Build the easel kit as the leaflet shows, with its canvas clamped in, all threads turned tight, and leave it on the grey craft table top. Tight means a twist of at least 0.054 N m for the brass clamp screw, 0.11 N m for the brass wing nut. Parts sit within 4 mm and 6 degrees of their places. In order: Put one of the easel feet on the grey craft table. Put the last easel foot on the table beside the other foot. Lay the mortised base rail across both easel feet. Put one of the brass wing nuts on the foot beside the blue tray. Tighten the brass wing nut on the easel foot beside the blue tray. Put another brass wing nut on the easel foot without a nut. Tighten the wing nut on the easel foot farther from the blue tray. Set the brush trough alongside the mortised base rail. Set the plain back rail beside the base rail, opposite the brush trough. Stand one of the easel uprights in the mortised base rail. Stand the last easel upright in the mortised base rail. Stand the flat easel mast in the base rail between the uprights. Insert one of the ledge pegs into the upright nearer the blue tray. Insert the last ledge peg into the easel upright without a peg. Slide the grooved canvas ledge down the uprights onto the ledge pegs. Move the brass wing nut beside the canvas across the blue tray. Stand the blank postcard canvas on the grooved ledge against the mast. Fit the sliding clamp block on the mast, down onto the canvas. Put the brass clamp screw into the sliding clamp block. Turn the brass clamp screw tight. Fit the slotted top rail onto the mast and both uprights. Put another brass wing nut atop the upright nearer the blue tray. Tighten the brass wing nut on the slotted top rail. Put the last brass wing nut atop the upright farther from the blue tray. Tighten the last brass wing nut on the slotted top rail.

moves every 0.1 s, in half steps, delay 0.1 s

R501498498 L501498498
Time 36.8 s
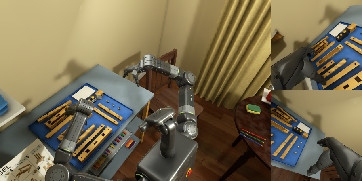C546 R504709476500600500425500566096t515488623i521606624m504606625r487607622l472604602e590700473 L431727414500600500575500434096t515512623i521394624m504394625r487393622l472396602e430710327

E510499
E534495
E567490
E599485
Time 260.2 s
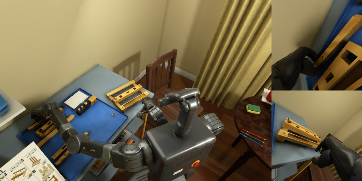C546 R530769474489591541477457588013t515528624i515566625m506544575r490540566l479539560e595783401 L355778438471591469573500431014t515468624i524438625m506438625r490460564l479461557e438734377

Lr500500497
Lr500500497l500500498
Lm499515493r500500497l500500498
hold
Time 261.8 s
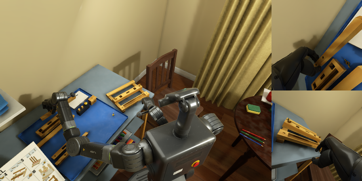C546 R530769474489591541477458588013t515528624i515566625m506544575r490540566l479539560e594784401 L378761451481596482571501429014t515468624i524439625m507438625r490457556l478458551e438736375

L610474552519502482500
L610474552519502482500
L608476551519502482500
L610476552522502481500
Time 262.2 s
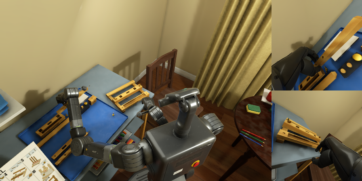C546 R530769474489591541478457588013t515528624i515566625m506544575r490540566l479539560e594784401 L400756462492600495570502429014t515467624i523438625m506438625r490457556l478458551e441741378

L608476551522502479500
L607476551521502479500
L608476551521502477500
L608478551524500476500
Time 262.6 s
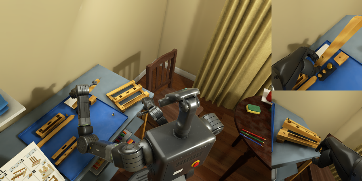C546 R530769474489591541477457588013t515528624i515566625m506544575r490540566l479539560e594784401 L422752473506599510570503428014t515467624i523438625m506438625r490457556l478458551e448745383

L608478553524500476500e538520528
L608480553525502474500
L606482552525502474500t503474489i499513495m500513494
L608484553526502472500t502479493i499510497m500510496
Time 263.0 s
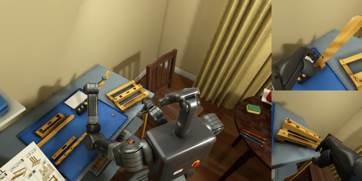C546 R530769474489591541477458588013t515528624i515566625m506544575r490540566l479539560e594783401 L444748484523593527570503428014t515467624i523438625m506438625r490457556l478458551e456750390

L609482554526502472500
L609486554527502470500e546520519
L608490553527502470500t502479492e527514508
L608490551525502470500t502477491i498511496e506504501
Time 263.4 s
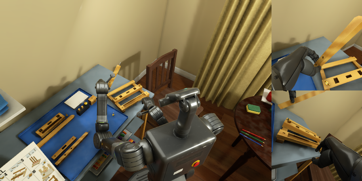C546 R530769474489591541478457588013t515528624i515566625m506544575r490540566l479539560e594783401 L467745496541581542569502428015t514468624i524438625m507438625r490457556l478458551e466755395

L608494551525502470500t503474490i498513496m499512495e503502503
L608494551525504470500t503472488i498514495m499514494e502496505
L611498550524506471500t504471487i498515494m499515493e508496510
L612500549522506475500e509490515
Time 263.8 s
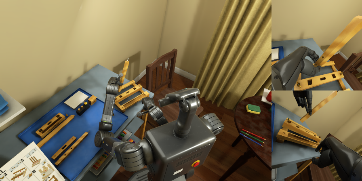C546 R530769474489591541477458588013t515528624i515566625m506544575r490540566l479539560e594784401 L489744508557562553568500427014t515467624i524438625m507438625r490457556l478458551e468755396

L609504545521506477500e522496519
L593510538517504481500e537506519
L569520527513504486500
L541526516508502493500t503474489i498513495m498513494
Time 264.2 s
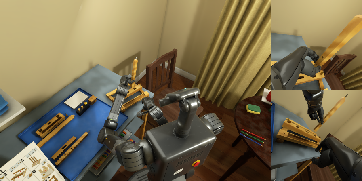C546 R530769474489591541478457588013t515528624i515566625m506544575r490540566l479539560e594783401 L510745517568546558565500424014t515467624i524439625m508438625r490457556l478458551e472754399

L517522506t503479493i498510497m498510496
L504512500
L501506498500500500500
Li498511496
